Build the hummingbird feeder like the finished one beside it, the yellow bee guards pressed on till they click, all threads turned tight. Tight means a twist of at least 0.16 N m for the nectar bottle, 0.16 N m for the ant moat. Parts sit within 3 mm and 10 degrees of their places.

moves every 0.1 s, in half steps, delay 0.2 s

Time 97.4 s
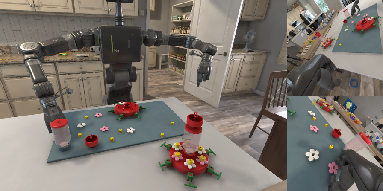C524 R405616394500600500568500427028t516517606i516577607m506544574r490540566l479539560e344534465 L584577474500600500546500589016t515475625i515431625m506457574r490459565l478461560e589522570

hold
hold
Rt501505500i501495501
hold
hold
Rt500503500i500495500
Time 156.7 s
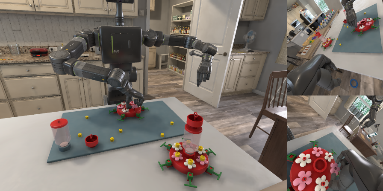C524 R487603438499600500588501548019t516523606i517570607m506545564r490542557l478542552e393541442 L585577474499600500546500589016t515475625i515431625m506457574r490459565l478461560e589522570

R498502500
R498502502
R498502502
hold
R498502502
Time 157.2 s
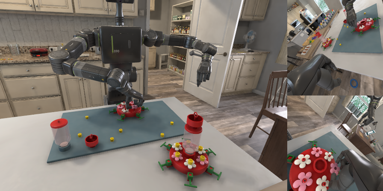C524 R487604438499600500588501547019t516523606i517570607m506545564r490542557l478542552e393541442 L585577474499600500546500589016t515475625i515431625m506457574r490459565l478461560e589522570

hold
R498504500
R498506500
R498508502
R498510502
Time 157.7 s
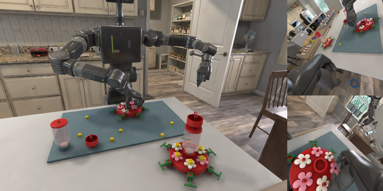C524 R487605438499600500588501547019t516523606i517570607m506545564r490542557l478542552e393542442 L585577474499600500546500589016t515475625i515431625m506457574r490459565l478461560e589522570

R498510502
R498512500
R498512500
R498498502
hold
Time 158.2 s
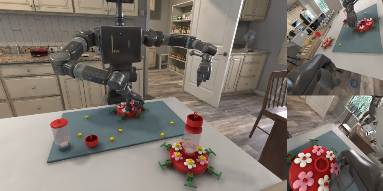C524 R487607438499600500588500547019t516523606i517570608m506545564r490542557l478542552e394543442 L585577474499600500546500589016t515475625i515431625m506457574r490459565l478461560e589522570

Rt502502500
hold
hold
hold
Rt500502499i500496499
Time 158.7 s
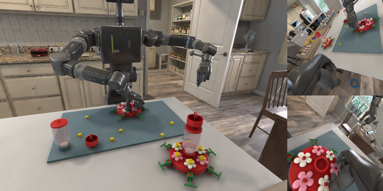C524 R487607438499600500588501547020t517523607i517570608m506545564r490542557l478542552e394543442 L585577474499600500546500589016t515475625i515431625m506457574r490459565l478461560e589522570

Rl501500501
Rm500499501r500500501
hold
Rl500499500
hold
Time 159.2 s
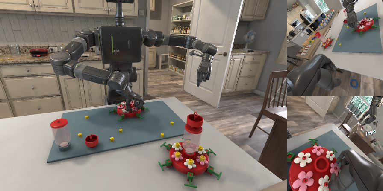C524 R487607438499600500588501547019t517523606i517570608m506544565r490542558l478541553e394543442 L585577474499600500546500589016t515475625i515431625m506457574r490459565l478461560e589522570

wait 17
Ri501497499
Rt500501500i500499500
Rt500499500i500501500
Rt500498500
Rt500497500i500502500
Rt500497500i500502500
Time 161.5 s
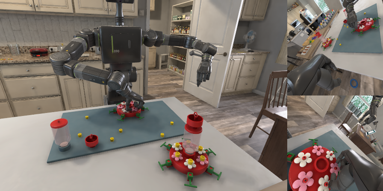C524 R487607438499600500588501547020t517523606i517571608m506544565r490542558l478541553e394543442 L585577474499600500546500589016t515475625i515431625m506457574r490459565l478461560e589522570

Rt499496500i500504499
R496500500
Rt500497500
Rt500497500i499500500
R498496500
